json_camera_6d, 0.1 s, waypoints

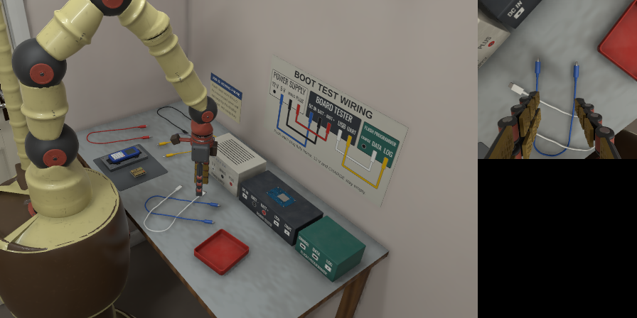R -123 81 1454, -8 80 60, -4 60 -80, 50. Base. Camera 1065, 8 -80 -59
{"arm": {"position": [-0.123, 0.081, 1.454], "rotation": [0.996, 0.087, 0.015, -0.041, 0.600, -0.799], "gripper": 0.050}, "base": [0.000, 0.000, 0.000]}

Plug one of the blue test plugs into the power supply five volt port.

{"arm": {"position": [-0.109, 0.152, 1.450], "rotation": [0.993, 0.112, -0.032, -0.092, 0.587, -0.804], "gripper": 0.050}, "base": [0.000, 0.000, 0.000]}
